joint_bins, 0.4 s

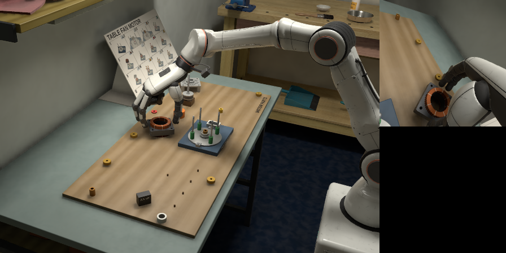R joints 12 30 78 21 59 -82, 760 -31 58, 1 1 -100, 81 59 1, 85, tips 21 13 177, 34 119 178, 9 120 178, -14 57 94, -31 56 84. Torso joints 335. Base. Camera 213 1103 766, 31 -81 -50, -92 -38 4

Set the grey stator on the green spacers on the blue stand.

128 130 130 131 124 126 145 128 131 128 127 126 128 128 125 128 128 128 128 128 128 128 128 128 128 128
